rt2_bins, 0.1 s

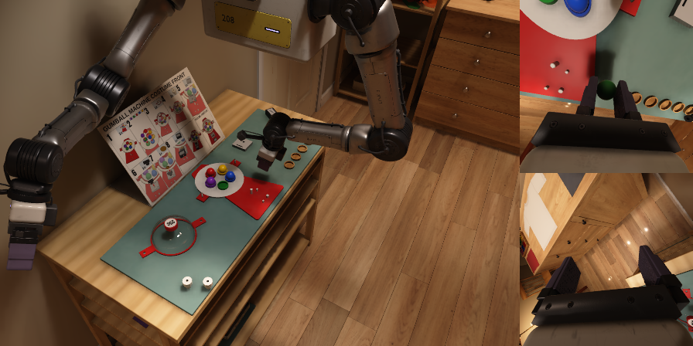R 731 -109 373, 62 11 -78, -40 -80 -44, 94. L 12 2 87, -6 -26 -96, -99 -12 9, 29. Base. Camera 888 495 999, -62 -37 -69, -51 86 0

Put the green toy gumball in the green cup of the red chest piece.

0 128 128 128 128 128 128 0 143 115 128 131 133 154 189 128 128 128
